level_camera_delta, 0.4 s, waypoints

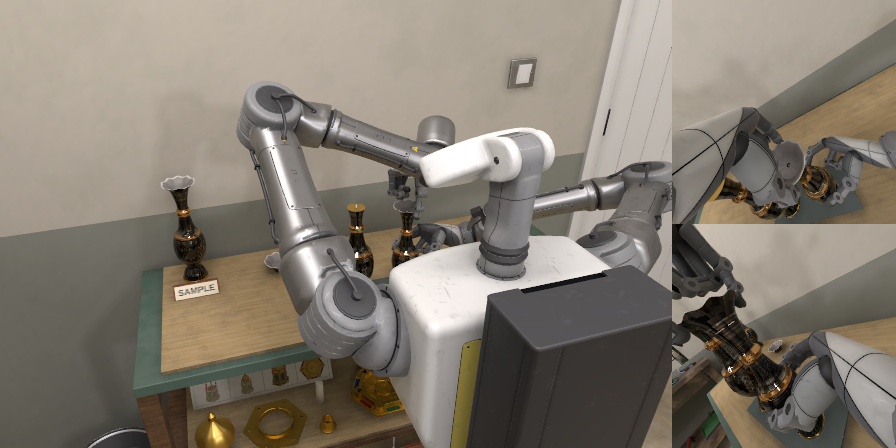R 162 691 1086, -75 38 -54, -58 0 81, 61, tips 12 10 134, 26 86 135, 7 89 135, -11 47 60. L 160 552 1082, 0 100 0, 43 0 -90, 39, tips 12 -12 134, 17 -88 135, 7 -47 80, -11 -43 71. Base. Camera 1593, -1 48 88, 100 3 0

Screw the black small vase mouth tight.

R500504500500500500485t507524497i498487498m499488497r500500500 L500501500500516500483t501485499i501515499m500500494r500500495 B500500500
